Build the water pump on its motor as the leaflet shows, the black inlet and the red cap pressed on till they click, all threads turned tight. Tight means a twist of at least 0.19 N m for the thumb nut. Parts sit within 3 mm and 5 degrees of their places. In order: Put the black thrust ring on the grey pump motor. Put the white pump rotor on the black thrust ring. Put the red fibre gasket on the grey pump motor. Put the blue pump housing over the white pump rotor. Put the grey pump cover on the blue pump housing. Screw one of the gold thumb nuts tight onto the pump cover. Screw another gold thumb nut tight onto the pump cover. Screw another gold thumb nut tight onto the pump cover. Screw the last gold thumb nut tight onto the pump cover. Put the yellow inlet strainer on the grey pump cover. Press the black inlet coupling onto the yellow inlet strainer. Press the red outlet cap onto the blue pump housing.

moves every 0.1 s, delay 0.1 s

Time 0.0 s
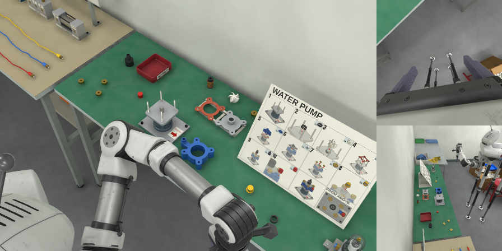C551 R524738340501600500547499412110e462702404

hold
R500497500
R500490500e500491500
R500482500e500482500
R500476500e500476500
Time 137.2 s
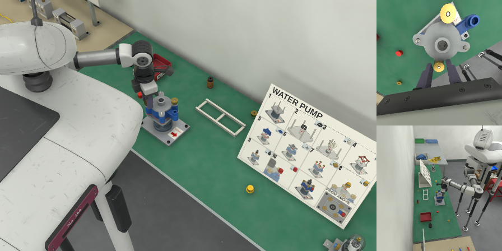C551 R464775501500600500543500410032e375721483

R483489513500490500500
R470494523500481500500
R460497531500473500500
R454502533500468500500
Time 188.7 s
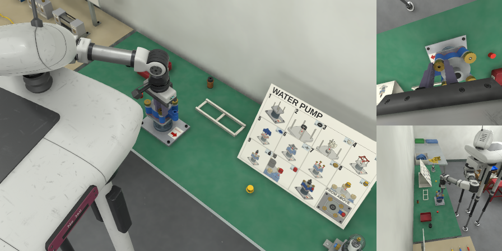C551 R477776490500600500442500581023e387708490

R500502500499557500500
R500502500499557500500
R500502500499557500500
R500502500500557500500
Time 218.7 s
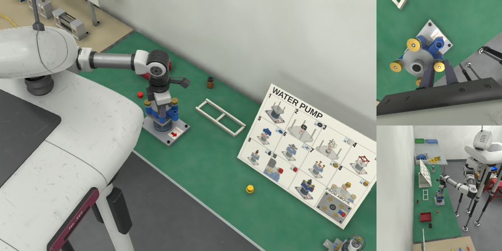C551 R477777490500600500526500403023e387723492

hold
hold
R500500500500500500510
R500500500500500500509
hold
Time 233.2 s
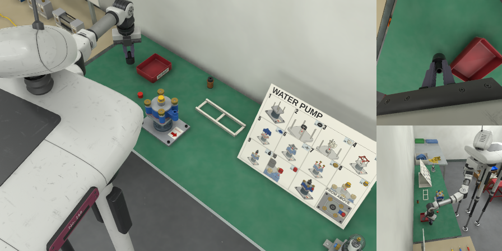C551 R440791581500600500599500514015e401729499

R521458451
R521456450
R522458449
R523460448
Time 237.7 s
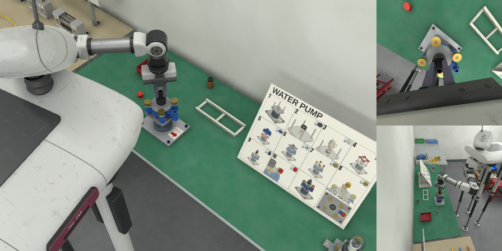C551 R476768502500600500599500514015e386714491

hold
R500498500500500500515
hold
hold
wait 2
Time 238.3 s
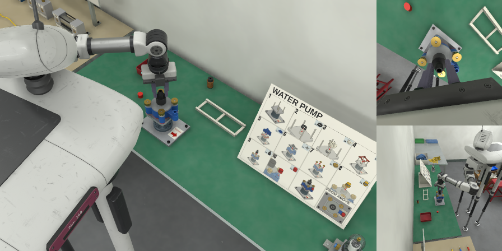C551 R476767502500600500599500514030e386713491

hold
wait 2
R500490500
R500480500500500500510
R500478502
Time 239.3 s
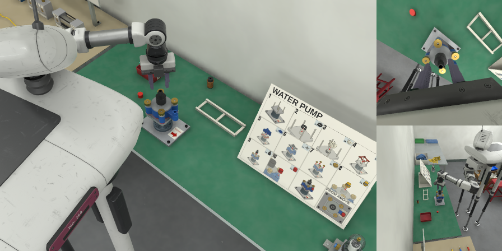C551 R475760508500600500599500514040e386711490

R477525546
R471533546
R468539541
R468544536
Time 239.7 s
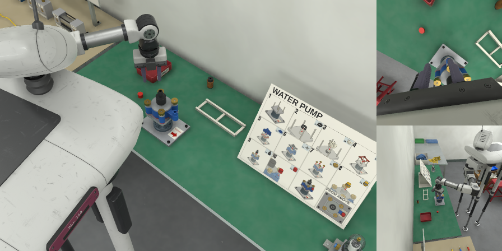C551 R464772526500600500599500514040e382718488

R470547532
R474548528
R479546524
R487536516
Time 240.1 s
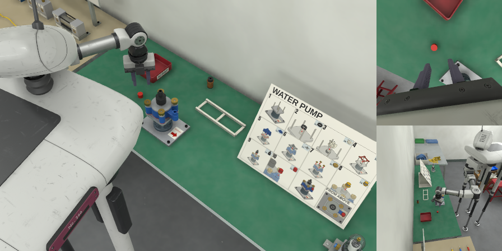C551 R454791538500600500599500514040e379727486

R493525509
R498512503500500500500
R499505501
hold
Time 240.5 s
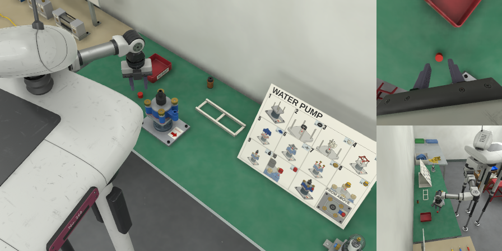C551 R452797540500600500599500514040e379730486

hold
hold
R500509501
R500520501
R501527501
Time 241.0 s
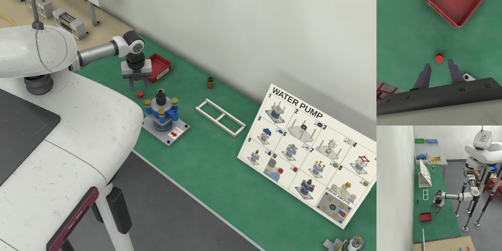C551 R452800540500600500599500514040e379731486

R501526501
R500517500
R500508500
R500502500
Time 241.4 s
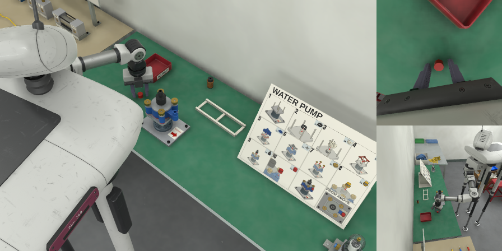C551 R452808541500600500599500514040e380736487

Re501505500
hold
R500500500500500500470
hold
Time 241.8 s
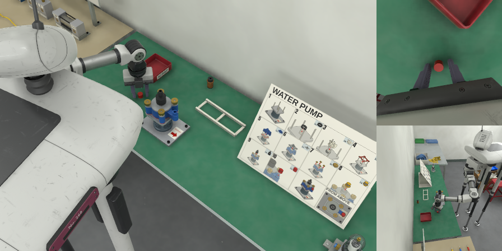C551 R452808541500600500599500514040e380737486

hold
hold
hold
hold
hold
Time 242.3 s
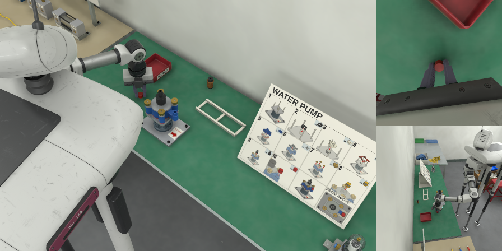C551 R452808541500600500599500514020e380737486

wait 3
R500489500
R502477499500499500500
R509462495500496500500
R518453490500492500500
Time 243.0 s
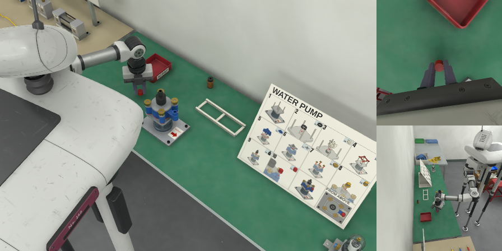C551 R453801540500600500599500516020e380733487

R528448487500488500500
R536450483500485500500
R542455480500482500500
R546460476500481500500
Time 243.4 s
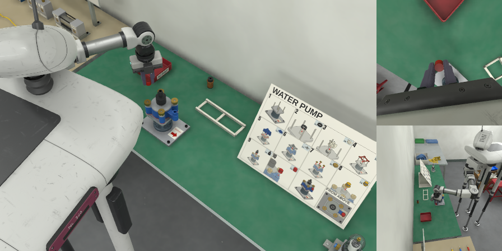C551 R467781533500600500594500535020e386723491

R548466470500481500500
R547473464500481500500
R541480455500481500500
R533486448500481500500
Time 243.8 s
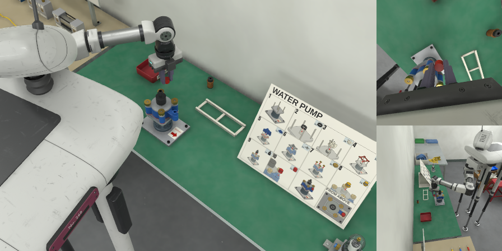C551 R485769519500600500581500558020e397715497

R521492442500483500500
R510498441500485499500e504498501
R500505449500489499500e498503499
R495510462499493500500e493503498
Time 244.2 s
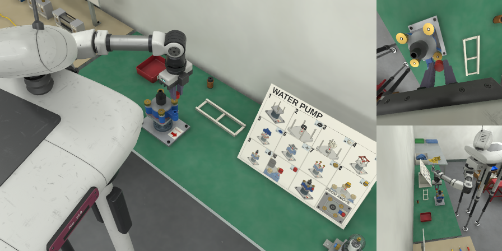C551 R490768497500600501568499574020e399713498

R495513479499497500500e496505499
R497513491e497505499
R499509498e499505500
hold
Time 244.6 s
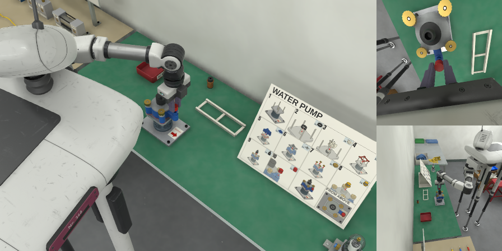C551 R489772491500600500566500575020e398714497

hold
hold
R500503501
R500507501
R500509501
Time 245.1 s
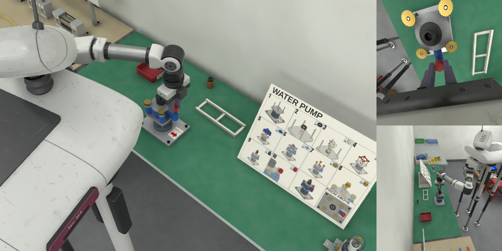C551 R489773491500600500566500575020e398715497

R500509500
R500508500
R500507500
R501505500
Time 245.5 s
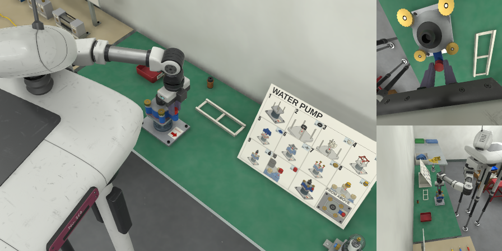C551 R489777491500600500566500575020e398717498

R500502500
hold
hold
hold
R500504500
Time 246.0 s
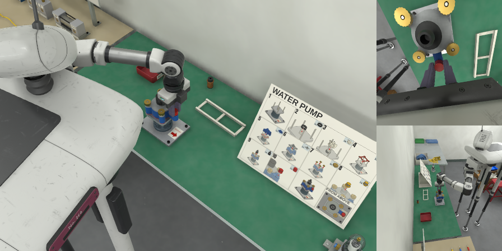C551 R489778491500600500566500575020e398717498

R500508500
R500511500
R500514500
R500516500
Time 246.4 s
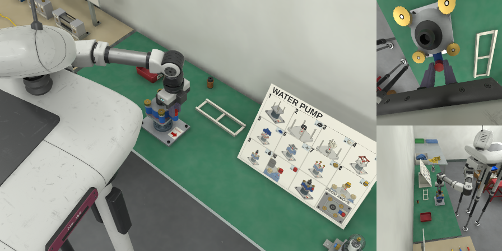C551 R489778491501600500566499575020e398718498

R500517500
hold
hold
hold
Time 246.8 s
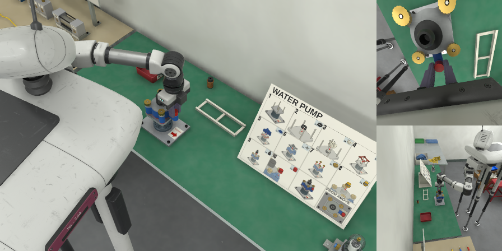C551 R489779491501600501566499575020e398718498

R500510500
R500506500
R500502500
R500499500
hold
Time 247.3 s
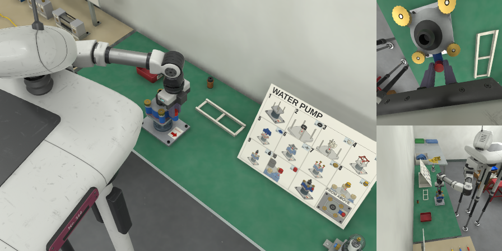C551 R489779491500600500566500575020e398718498

R500498500
hold
hold
R500498500500500500513
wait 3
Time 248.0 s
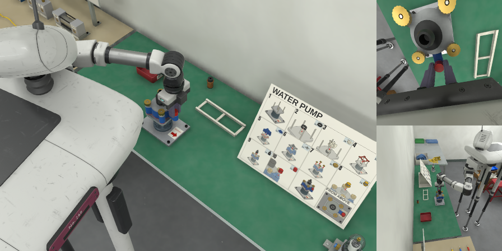C551 R489779491501600500566499575032e398717498

hold
R500501500
R500495500
R500484500
R500469501
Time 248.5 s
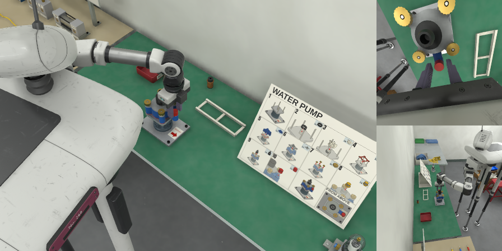C551 R489776491500600500566500575033e398716497

R500456501
R498449498500500500540
R495448492500500500540
R491454487500500500540
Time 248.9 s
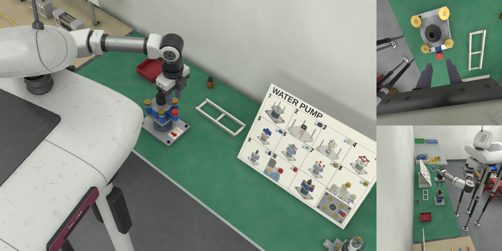C551 R488757490501600500566499575040e397707495

R489463485500500500540
R491476488
R495488493
hold
